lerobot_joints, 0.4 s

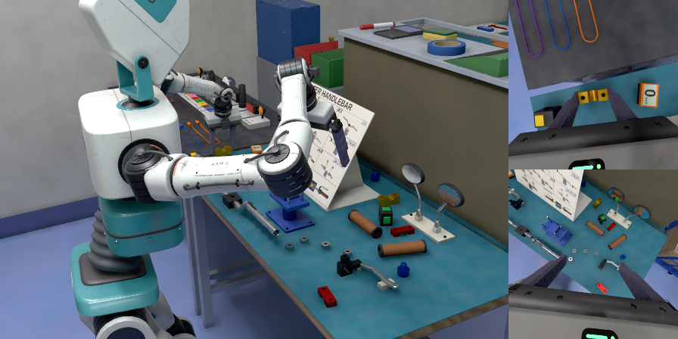R joints 104 46 -76 110 -85 88 -148, 484 -133 332, 35 23 -91, 56 -83 0, 128. L joints 90 65 -123 46 -82 63 -106, 446 712 35, -1 26 -97, 100 2 0, 65. Torso joints 338. Base. Camera -82 -1407 930, 27 87 -41, 95 -31 -5
{"right_j1.pos": 104.3, "right_j2.pos": 45.6, "right_j3.pos": -75.9, "right_j4.pos": 109.8, "right_j5.pos": -85.4, "right_j6.pos": 88.0, "right_j7.pos": -148.0, "right_grip.pos": 100, "left_j1.pos": 90.3, "left_j2.pos": 64.5, "left_j3.pos": -122.8, "left_j4.pos": 45.5, "left_j5.pos": -81.6, "left_j6.pos": 62.5, "left_j7.pos": -106.0, "left_grip.pos": 51, "t1.pos": 338.0, "forward.pos": 0.0, "left.pos": 0.0, "turn_left.pos": 0.0}

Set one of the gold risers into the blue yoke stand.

{"right_j1.pos": 104.3, "right_j2.pos": 45.6, "right_j3.pos": -75.9, "right_j4.pos": 109.8, "right_j5.pos": -85.4, "right_j6.pos": 88.0, "right_j7.pos": -148.0, "right_grip.pos": 100, "left_j1.pos": 95.1, "left_j2.pos": 66.4, "left_j3.pos": -122.6, "left_j4.pos": 48.2, "left_j5.pos": -84.5, "left_j6.pos": 66.4, "left_j7.pos": -105.5, "left_grip.pos": 43, "t1.pos": 338.1, "forward.pos": 0.0, "left.pos": 0.0, "turn_left.pos": 0.0}
